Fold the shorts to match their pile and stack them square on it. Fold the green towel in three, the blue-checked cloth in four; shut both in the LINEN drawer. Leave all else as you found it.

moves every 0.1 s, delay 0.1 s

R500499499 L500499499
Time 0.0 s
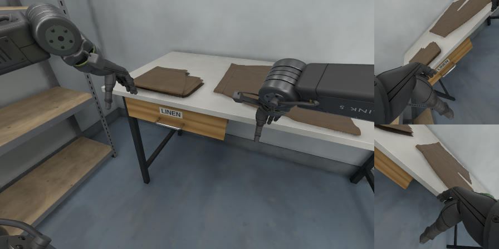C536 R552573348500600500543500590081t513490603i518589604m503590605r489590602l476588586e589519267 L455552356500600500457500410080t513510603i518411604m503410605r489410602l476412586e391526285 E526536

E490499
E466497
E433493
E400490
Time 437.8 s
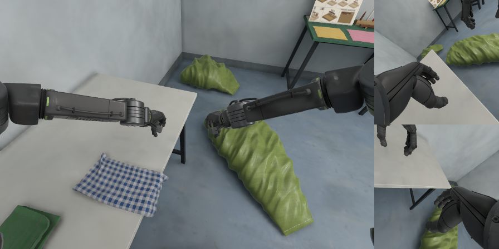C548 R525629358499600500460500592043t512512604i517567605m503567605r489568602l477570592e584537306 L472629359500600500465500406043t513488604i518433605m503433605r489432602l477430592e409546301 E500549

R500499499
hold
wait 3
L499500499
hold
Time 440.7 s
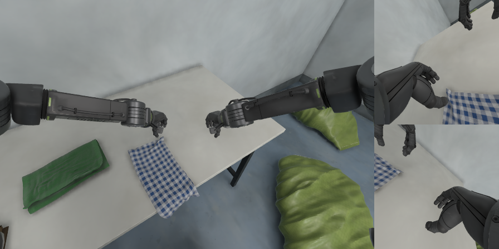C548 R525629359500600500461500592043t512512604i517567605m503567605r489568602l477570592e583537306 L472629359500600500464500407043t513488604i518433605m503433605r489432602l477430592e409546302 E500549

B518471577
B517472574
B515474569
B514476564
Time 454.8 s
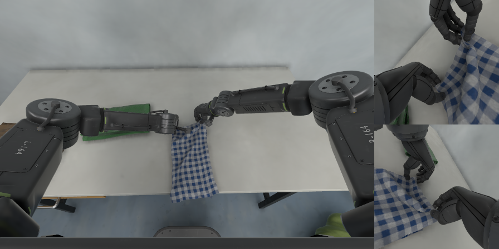C554 R514650364503600497430504572000t515538602i518550605m503549605r489544602l477545592e577561311 L485658359500600499494499400020t513477604i518444605m503444605r489444602l476442592e426575305 E500554

L500501496498500501500t501484495i500510497m500504498l500506500e504497502
L499500496498500501500t502481493i499511496m500506498
L499499497t502487495i499507498r500502500
L499499497498500500500t501491496i500506498r500502500l501502500
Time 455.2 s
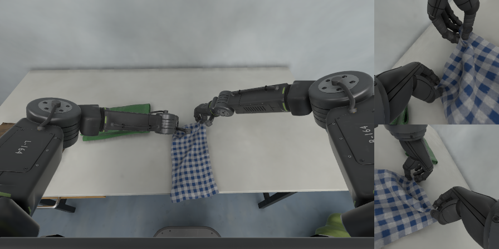C554 R514650364503600497430504572000t515538602i518550605m503549605r489544602l477545592e577561311 L485659358500600497494497400003t513466601i518452603m503448604r489450602l476449592e426575306 E500554

L499499496t501491497m500503500r500502500
L500499496498500500500i500507498r500502500
L500499496t501490496i499508498m500504499r500502500l500502500
L500499496498500500500t501489496i499509498r500502500
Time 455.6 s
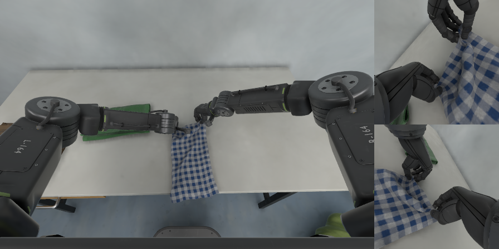C554 R514650364503600497430504572000t515538602i518550605m503549605r489544602l477545592e577561311 L485659357500600495494495400001t513465601i518452604m503449604r489452602l477451592e426574306 E500554

Lm500504499r500502500l500502500
Lt502488495i500510497m501504499
L500500499t502487495m501505499r500502500l500502500
Li499511496
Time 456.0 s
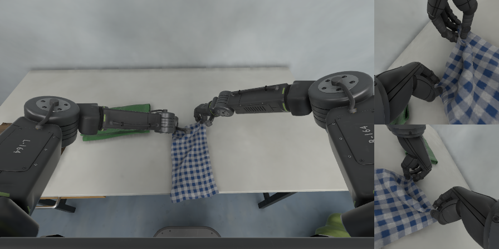C554 R514650364503600497430504572000t515538602i518550605m503549605r489544602l477545592e577561311 L485659356500600493494493400001t513465602i518453605m503451604r489455602l477453592e426574306 E500554

Lt501486494m500505498r500502500l500502500
Lm500505498
hold
Li500511496
Lt502485494
Lm500505498
R500499499500501500500 L500498500501501500500i499511496r500501500l500501500
R500499499500502500500 L500495502501503500500i499512495
R500498499500504500500 L500491504501504500500m500506498
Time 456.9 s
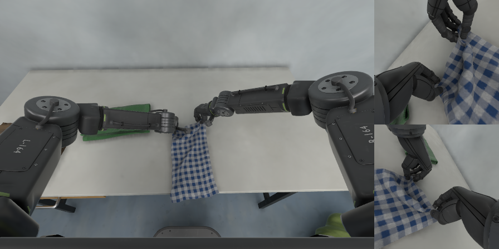C554 R514650364503600497430504572000t515538602i518550605m503549605r489544602l477545592e577561311 L485659356500600493494493400001t514465603i518453605m503452605r489457602l477455592e426574306 E500554

R500497499500505500500 L499487506501505500500t501484493
R500497500501505500500 L499486507502505500500
R499497500501505501500 L499486509502505500500r500501500l500501500
R499497501501505501500 L499487510502505500500
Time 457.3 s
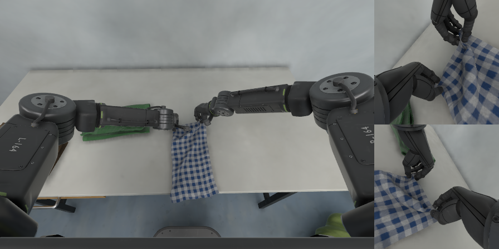C554 R515649364503600497434504575000t515537602i518550605m503549605r489544602l477545592e577561310 L485655358499600495488495401000t514465603i519453605m503452605r489458602l477456592e424572306 E500554

R500497501501505501500 L499488510502505499500i498513495
R500496502501504501500 L499488511502504499500
R500496502502504501500 L499489511502504499500
R499496502502504501500 L500489511502504499500e502491503
